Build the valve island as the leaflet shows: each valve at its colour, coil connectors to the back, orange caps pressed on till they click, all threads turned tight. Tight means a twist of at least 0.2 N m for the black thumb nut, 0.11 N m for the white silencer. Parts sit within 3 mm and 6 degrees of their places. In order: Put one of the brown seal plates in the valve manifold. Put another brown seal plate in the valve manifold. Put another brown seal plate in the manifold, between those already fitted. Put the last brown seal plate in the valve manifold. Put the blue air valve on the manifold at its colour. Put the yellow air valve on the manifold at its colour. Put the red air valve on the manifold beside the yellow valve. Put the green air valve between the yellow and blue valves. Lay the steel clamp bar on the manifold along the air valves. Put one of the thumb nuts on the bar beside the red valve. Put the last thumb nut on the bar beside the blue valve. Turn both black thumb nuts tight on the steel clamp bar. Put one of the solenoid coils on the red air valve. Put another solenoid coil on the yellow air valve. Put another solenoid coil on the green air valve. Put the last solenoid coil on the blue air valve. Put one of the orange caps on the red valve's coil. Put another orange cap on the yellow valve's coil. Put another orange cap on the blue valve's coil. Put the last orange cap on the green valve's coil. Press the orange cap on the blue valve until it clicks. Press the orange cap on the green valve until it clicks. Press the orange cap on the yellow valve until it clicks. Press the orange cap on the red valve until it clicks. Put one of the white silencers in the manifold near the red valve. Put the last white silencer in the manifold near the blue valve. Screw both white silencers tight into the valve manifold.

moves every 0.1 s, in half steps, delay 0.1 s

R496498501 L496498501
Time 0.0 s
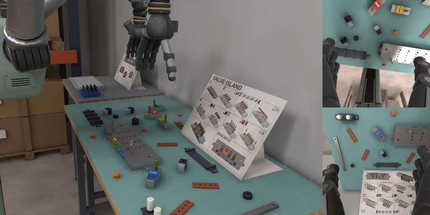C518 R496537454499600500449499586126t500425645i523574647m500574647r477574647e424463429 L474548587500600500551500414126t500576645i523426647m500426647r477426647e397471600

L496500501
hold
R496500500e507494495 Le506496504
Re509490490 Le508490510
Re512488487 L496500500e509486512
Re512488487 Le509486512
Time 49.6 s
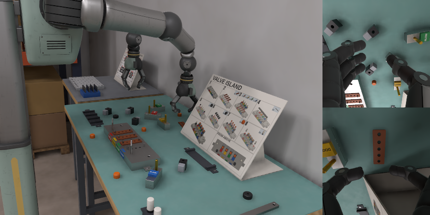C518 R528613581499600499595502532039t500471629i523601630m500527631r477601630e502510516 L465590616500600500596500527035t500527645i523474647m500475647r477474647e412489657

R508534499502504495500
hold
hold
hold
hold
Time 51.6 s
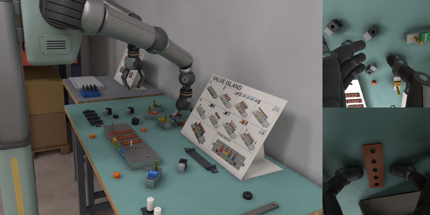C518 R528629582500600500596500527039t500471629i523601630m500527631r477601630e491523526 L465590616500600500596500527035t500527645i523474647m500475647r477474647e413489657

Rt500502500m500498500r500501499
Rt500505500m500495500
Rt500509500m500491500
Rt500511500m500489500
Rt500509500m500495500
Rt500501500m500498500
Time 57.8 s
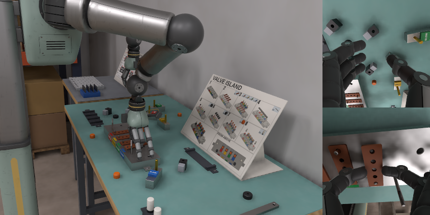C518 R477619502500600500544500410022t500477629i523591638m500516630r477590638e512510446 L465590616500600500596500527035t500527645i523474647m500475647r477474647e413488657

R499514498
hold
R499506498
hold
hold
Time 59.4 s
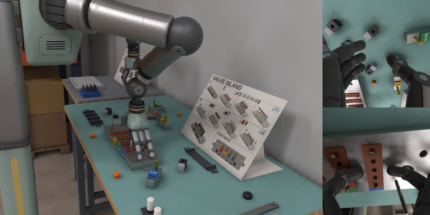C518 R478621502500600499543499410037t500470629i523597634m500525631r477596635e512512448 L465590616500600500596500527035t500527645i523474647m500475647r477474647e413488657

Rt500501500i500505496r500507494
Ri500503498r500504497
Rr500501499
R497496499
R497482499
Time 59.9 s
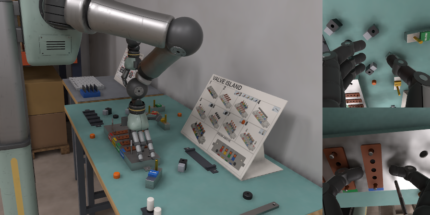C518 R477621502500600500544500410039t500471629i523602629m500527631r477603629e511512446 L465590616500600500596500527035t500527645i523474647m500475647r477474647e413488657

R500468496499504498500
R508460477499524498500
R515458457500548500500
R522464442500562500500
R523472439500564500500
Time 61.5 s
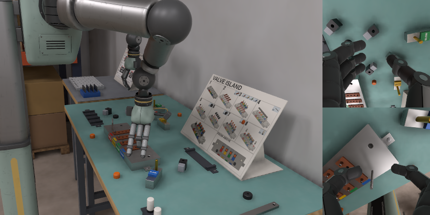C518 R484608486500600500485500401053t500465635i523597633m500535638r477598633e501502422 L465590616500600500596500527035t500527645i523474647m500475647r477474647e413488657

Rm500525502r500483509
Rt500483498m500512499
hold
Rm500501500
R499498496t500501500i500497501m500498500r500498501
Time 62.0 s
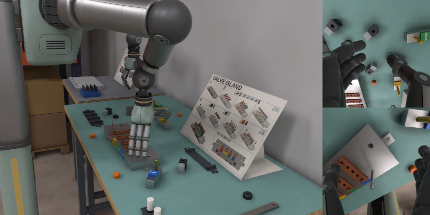C518 R484608486500600500485500401126t500426645i523575646m500574647r477575646e501502422 L465590616500600500596500527035t500527645i523474647m500475647r477474647e413488657

R506496483500504500500t500505500i500493501m500494500r500494500
R512494465500508500500t500509500i500491500m500492500r500491500
R523490444500510500500t500510500i500490500m500490500r500490500
R530488425500514500500t500508500m500494500
R531488416500516500500t500504502i500498501m500498501r500498501
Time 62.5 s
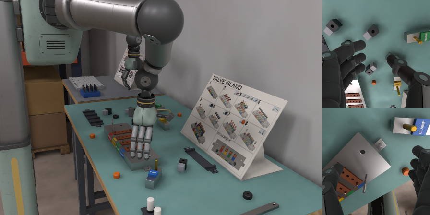C518 R488607479500600500480500402114t500434645i523565647m500565647r477565647e494501413 L465590616500600500596500527035t500527645i523474647m500475647r477474647e413488657

R530488419500514500500t500495500i500500499m500501500r500500499
R525490438499512498500t500498499i500497499m500497499r500497499
R517492457499510498500t500502498m500498499
R509494479t500504499i500498500m500497499
Rt500504500i500497500m500499500r500497500
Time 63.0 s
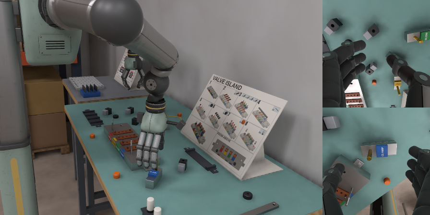C518 R496605460500600500468500405108t500435645i523560646m500561647r477560646e475501397 L465590616500600500596500527035t500527645i523474647m500475647r477474647e413488657

Rt500513502i500492501m500493501r500492501
Rt500501500i500500501m500499500r500500501
R496502500t500499499i500502500r500502500
R496518500
R496538500
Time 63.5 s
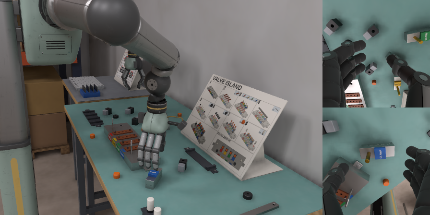C518 R496605459500600500467500405099t500441646i523557647m500557647r477557647e474501396 L465590616500600500596500527035t500527645i523474647m500475647r477474647e413488657

R496556500500502500500i500501500m500501500
R497564499
R498554501
R496538500
R496518500
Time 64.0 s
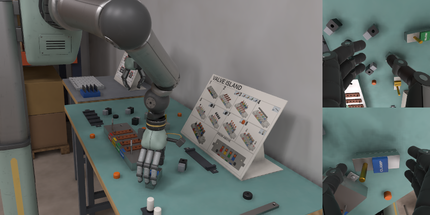C518 R496619459500600500467500406102t500439645i523559647m500559647r477559647e480503400 L466590616500600500596500527035t500527645i523474647m500475647r477474647e413488657

hold
hold
hold
hold
hold
Rt500504500i500497500m500497500r500497500
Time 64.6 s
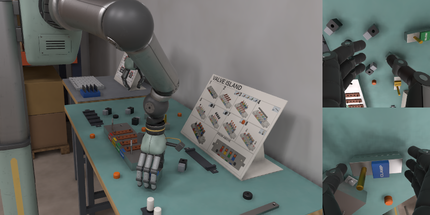C518 R495621459500600500466500406102t500439645i523559647m500559647r477559647e481504401 L465590616500600500596500527035t500527645i523474647m500475647r477474647e413488657

Rt500508500i500493500m500493500r500493500
Rt500511500i500490500m500490500r500490500
Rt500510500i500489500m500489500r500489500
Rt500507500i500495500m500495500r500495500
Rt500505500i500495500m500499500r500495500
Rt500499501i500498500m500497500r500498500
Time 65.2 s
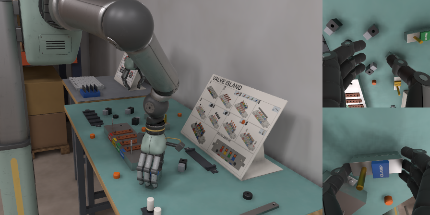C518 R495621459500600500466500406082t500450645i523548647m500549647r477547647e480504401 L465590616500600500596500527035t500527645i523474647m500475647r477474647e413488657

Rt500509501i500493500m500491500r500492500
Rt500521499i500488500m500485500r500488500
Rt500524497i500488499m500484499r500488499
R498488501t500523497i500487498m500478498r500487498
R498468501t500518498i500492499m500478499r500492499
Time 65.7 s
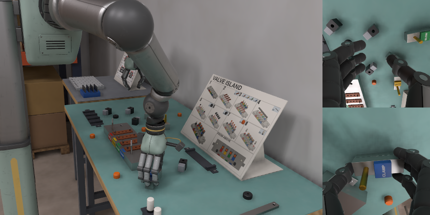C518 R495621459500600500466500406078t500456645i523535646m500552646r477534646e480504401 L465590616500600500596500527035t500527645i523474647m500475647r477474647e413488657

R499438503t500510499i500498500m500479499r500498500
R499410507500502500500t500506500i500503501m500481500r500503501
R498394516500506500500t500503500i500505501m500483500r500505501
R501386530500512500500t500502500i500505501m500484500r500505501
R506404553498522501500t500502500m500486500r500504501
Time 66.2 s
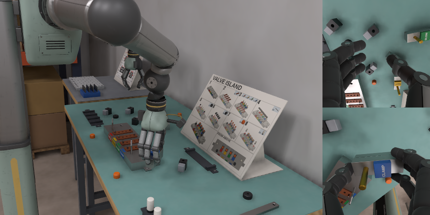C518 R496600462501600501464501407079t500453645i523533646m500550647r477532646e474501397 L465590616500600500596500527035t500527645i523474647m500475647r477474647e413488657

R513438585498534501500t500502500i500503500m500488500r500503500
R506472607499544503500r500503500e610478592 Le502498499
R489498617501552502500t500503500i500502500e608474610
R459510607500554500500i500502500m500490500e596476617
R427512592500554500500m500491500e581492621
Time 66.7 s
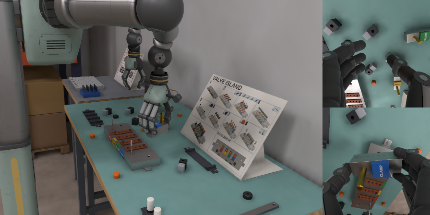C518 R496590487500600500431500428080t500450645i523537646m500548647r477537647e495495414 L466590616500600500596500527035t500527645i523474647m500475647r477474647e413488657

R416524570500548500500t500503500e563512615
R423544555502540499500r500501500e551530605
R446554537502528499500e529542579
R473552517500514500500e514542542
R491536504e503530514
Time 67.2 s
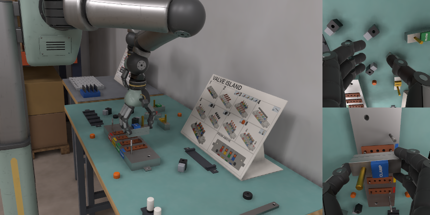C518 R478601503500600500410500456080t500449645i523538646m500547647r477537647e512500444 L465590616500600500596500527035t500527645i523474647m500475647r477474647e413488657

R497516497e500512500
Ri500501500
hold
hold
R498506501
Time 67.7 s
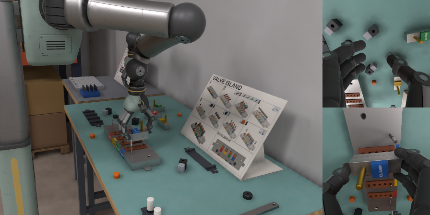C518 R477604503500600500410500457080t500449645i523538646m500547647r477537647e512504446 L465590616500600500596500527035t500527645i523474647m500475647r477474647e413488657

R496514500500502500500
R495518498
R495518498
R496516500
R497514499
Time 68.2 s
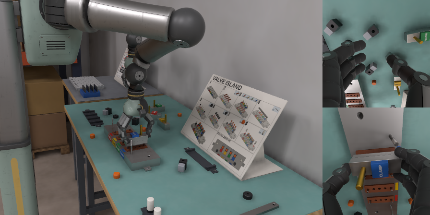C518 R477609503500600499409500458080t500449645i523538646m500547647r477537647e512506447 L465590616500600500596500527035t500527645i523474647m500475647r477474647e413488657

R497514499
R499514498
R500510500
R497504499
hold
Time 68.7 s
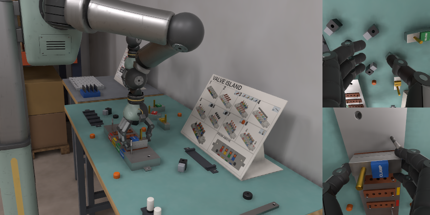C518 R477613503500600500409500458080t500449645i523538646m500547647r477537647e512509447 L465590616500600500596500527035t500527645i523474647m500475647r477474647e413488657

hold
Rt500502500m500496500 L493498514
Rt500501500m500500501 L484498530
Rt500499500m500501500 L477500546
Ri500501500r500501500 L472500554
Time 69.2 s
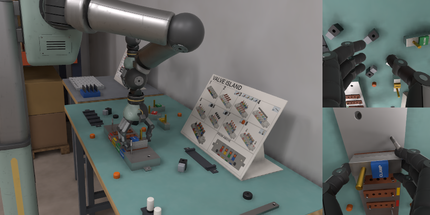C518 R477613503500600500409500458082t500449645i523538646m500548647r477537647e512509447 L464590620500600500596500527035t500527645i523474647m500475647r477474647e410488659

Rt500498500i500502500m500501500r500502500 L474498549
Ri500503500r500503500 L482498535
Rt500495500i500507500m500505500r500506500 L490498517
R499496498t500493500i500516500m500508500r500512500 L497498503
R499480498t500491500i500522499m500511499r500517500
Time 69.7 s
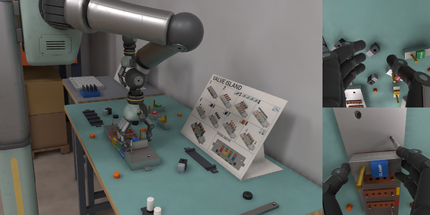C518 R476613503500600500409500458088t500445645i523543647m500551647r477542647e512509446 L459590630500600500596500527035t500527645i523474647m500475647r477474647e399489662

R498462501t500492500i500517499m500509499r500515500
R500438504500498500500t500496500i500507500m500505499
R503422514500492500500t500499500i500500501m500501500e507440512
R512424540500474500500t500501500m500499500e513418542 Le506498498
R523436568500456500500i500498500m500498500e514426568
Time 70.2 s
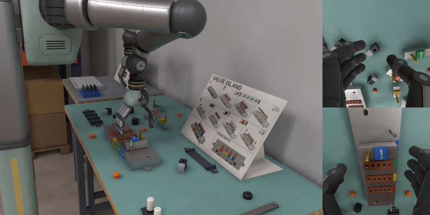C518 R477598505500600500412500453104t500439645i523560647m500561647r477559647e513501447 L459590630500600500596500527035t500527645i523474647m500475647r477474647e400489662

R534468590500442500500e512460579 L498500501
R539500603500436500500e512488588
R538520605500434500500e507506594
R537522604500432500500e501510594
R537522604500432500500e498504591
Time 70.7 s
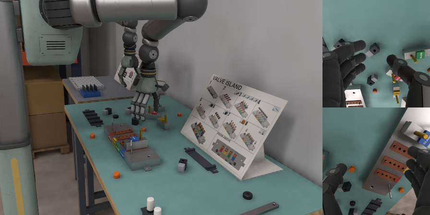C518 R487595532500600499451499413102t500439645i523559647m500559647r477559647e516491469 L459590631500600500596500527035t500527645i523474647m500475647r477474647e400488662

R539520603502432499500
R539522603502432499500e486516588
R538522599502434499500e480520585
R536520595502436499500
R535516587502442499500
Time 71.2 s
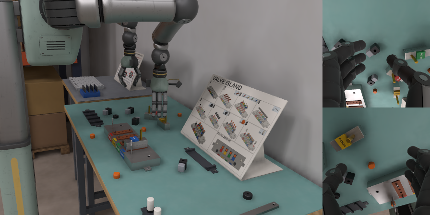C518 R498601561500600499513499401102t500439645i523559647m500559647r477559647e513494495 L459590631500600500596500527035t500527645i523474647m500475647r477474647e400489662

R526514565502454499500
R518508545502468499500
R507502519502484499500
R501500502
hold
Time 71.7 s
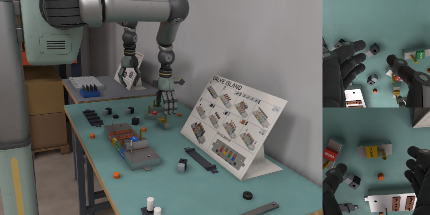C518 R503604575500600499543500410102t500439645i523559647m500559647r477559647e507495510 L459590631500600500596500527035t500527645i523474647m500475647r477474647e400488662

hold
hold
hold
hold
R499498496 L500498496
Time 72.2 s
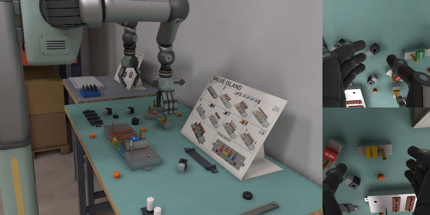C518 R503604574500600500543500410102t500439645i523559647m500559647r477559647e507495509 L459590631500600500596500527035t500527645i523474647m500475647r477474647e400488662

hold
hold
hold
hold
R500518500
R499538503
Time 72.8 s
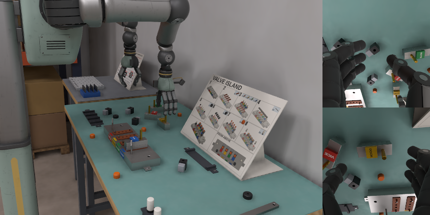C518 R503604574500600500543500410102t500439645i523559647m500559647r477559647e507495509 L459590630500600500596500527035t500527645i523474647m500475647r477474647e400488662

R496556501
R501564502
R500556500
R499538496
R499518496
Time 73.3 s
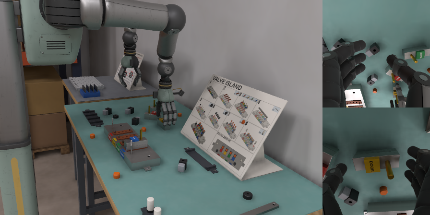C518 R503619576499600500543500410102t500439645i523559647m500559647r477559647e505505513 L459590630500600500596500527035t500527645i523474647m500475647r477474647e400488662

hold
hold
R499498496t500501500i500498500m500498500r500499500
Rt500505500i500495500m500495500r500495500
Rt500508500i500492500m500492500r500492500
Rt500511500i500490500m500490500r500490500
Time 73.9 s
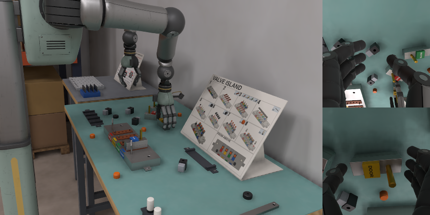C518 R503621576500600500543500410099t500440645i523557647m500557647r477557647e505506513 L459590630500600500596500527035t500527645i523474647m500475647r477474647e400488662

Rt500509500i500495500m500489500r500490500
Rt500507500i500495500m500495500r500495500
Rt500503500i500495500m500500501r500496500
Rt500504501i500495500m500495500r500496500
Rt500515500i500491500m500488500r500491500
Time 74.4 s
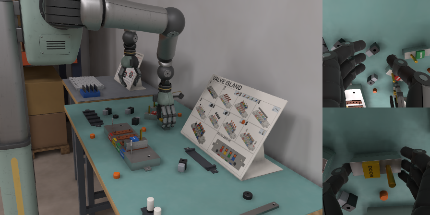C518 R503621576500600500543500410082t500449645i523547646m500549647r477546647e505506513 L459590630500600500596500527035t500527645i523474647m500475647r477474647e400488662

Rt500524498i500488499m500483499r500488499
R499496496
R498480494499498498500t500522497i500489499m500478498r500490499
R491462488500490500500t500514498i500494500m500478499r500494500
R473456464500468500500t500507499i500499500m500480499r500499500
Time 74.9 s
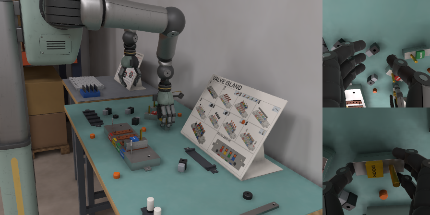C518 R503620575500600500544500410078t500456645i523533646m500552646r477533646e505505513 L459590630500600500596500527035t500527645i523474647m500475647r477474647e400488662

R451458436500444500500t500504500i500504501m500482500r500504501
R436462416500428500500t500503500i500506501m500483500r500505501 L499498496
R429466410500420500500t500502500m500485500r500505501
R429470410500418500500t500502500i500504500m500487500r500504500
R429470410498418501500e505452470
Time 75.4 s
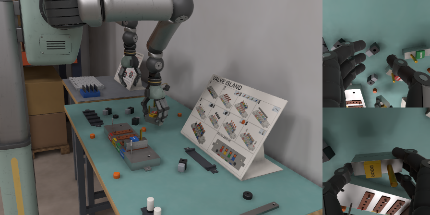C518 R490609558501600500584500445079t500452645i523535646m500549647r477534647e510492502 L459590630500600500596500527035t500527645i523474647m500475647r477474647e400488662

R429468410498418501500t500503500i500502500m500489500r500502500e502452473
R430468412498420501500t500503500i500502500m500490500e501460476
R434472415499424503500r500501500e500468478
R439480419498430501500r500501500
R458502444500450500500m500492499
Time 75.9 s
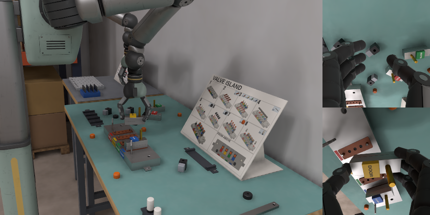C518 R471601534500600500598500519080t500449645i523538646m500547647r477537647e511480494 L459590630500600500596500527035t500527645i523474647m500475647r477474647e400488662

R477522470500474500500t500503500r500501500
R491518488
Rm500492500
hold
hold
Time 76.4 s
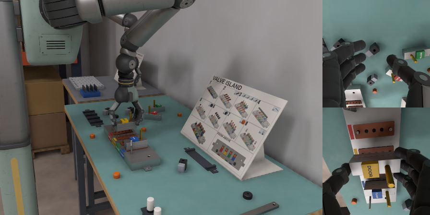C518 R465604526501600500590500543080t500449645i523538646m500546647r477538647e511482495 L459590630500600500596500527035t500527645i523474647m500475647r477474647e400488662

R499508496
R500518496
R502520495
R503520497
R500518496
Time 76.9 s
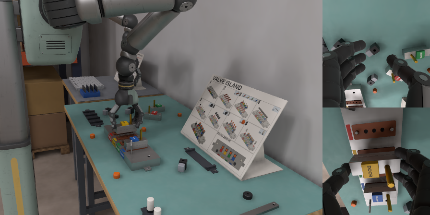C518 R465607526500600500591500542080t500449645i523538646m500546647r477538647e512485495 L459590630500600500596500527035t500527645i523474647m500475647r477474647e400488662

R499514496
R499514498
R499514498
R499510496
hold
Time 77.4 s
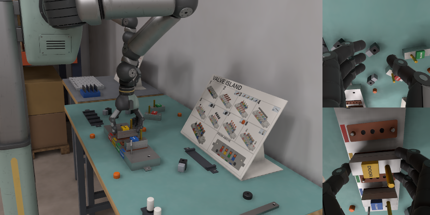C518 R466612526500600500591500542080t500449645i523538646m500546647r477538647e512490495 L459590630500600500596500527035t500527645i523474647m500475647r477474647e400488662

R499500496
hold
hold
Rt500503500m500494500 L513504484500508500500t500502500i500499500m500498500r500499500
R499500496500498500500t500501500m500498500 L530512467500514500500t500505500i500495500m500495500r500495500
Rt500499500m500500499 L548520448500522500500t500509500i500492500m500491500r500492500
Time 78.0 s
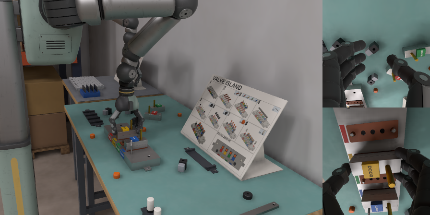C518 R466612526500600500590500543081t500449645i523538646m500547647r477538647e512490495 L461591629500600500597500523037t500528645i523474647m500474647r477473647e402488661

Ri500501500m500501500r500501500 L564528434500528500500t500511500i500489500m500489500r500490500
R499498498t500498500i500502500r500502500 L573532423500532500500t500512500i500489500m500489500r500489500
L576532420502534499500t500512500i500488500m500489500r500488500
Rt500496500i500504500m500502500r500504500 L572532422502534499500t500512500i500488500m500488500r500488500
R497494499500502500500t500494500i500509500m500506500r500509500 L566530428499530498500t500513500i500488500m500488500r500488500
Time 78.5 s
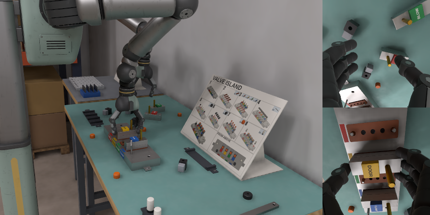C518 R466612526500600500590500543084t500447645i523540646m500549647r477540647e512490495 L480600610499600500600501495067t500543645i523458647m500458647r477458647e426493650

R497478499t500492500i500515500m500509500r500515500 L551522445499524498500t500513500i500488500m500488500r500489500e561512448
R499460498500502500500t500491500i500516500m500511500r500516500 L535514462499516498500t500513500i500489500m500489500r500489500
R512442491500516500500t500494500m500507500 L516506481499508498500r500492499
R530432484500536500500t500498500m500503500e512460422
R553448472500564500500t500501500m500499500e517482387 Lm500498499
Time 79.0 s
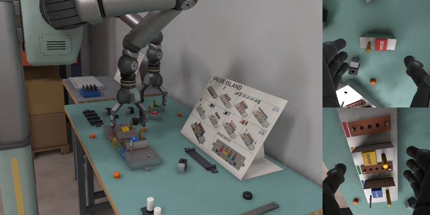C518 R468603524500600500594500534105t500438645i523558647m500560647r477558647e512483492 L491605599500600500598500478099t500559645i523442647m500443647r477442647e441496639

R576472459500590500500e514512367 Lr500499500
R585484455500600500500t500501500e506534364
R587486454500600500500e495528379
R587486454500600500500e486508396
R582484458500598500500
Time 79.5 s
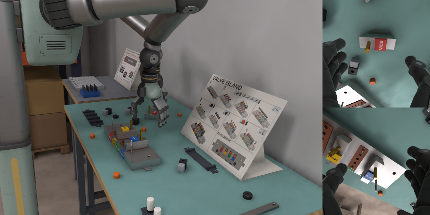C518 R490596514500600500587500451102t500439645i523559647m500559647r477558647e514485458 L491605599500600500598500479102t500560645i523442647m500441646r477441647e441496639

R582482458499600498500
R582484458499598498500
R583484460500596500500
R576484463500588500500e486498469
R555488471500568500500
